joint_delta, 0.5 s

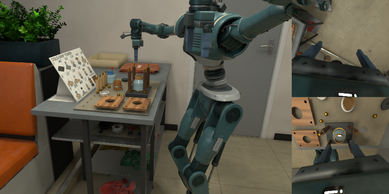R joints 39 79 -32 126 -93 102 52, 339 -351 243, 0 -1 -100, -18 -98 1, 58. L joints 26 118 -6 116 122 -98 20, 290 420 413, 0 0 -100, 0 100 0, 110. Torso joints 459. Base. Camera 631 1150 534, -22 -91 -34, -97 23 2

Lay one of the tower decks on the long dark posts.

R594409398539470537082500 L499500502499501499500500 T499 B500500500
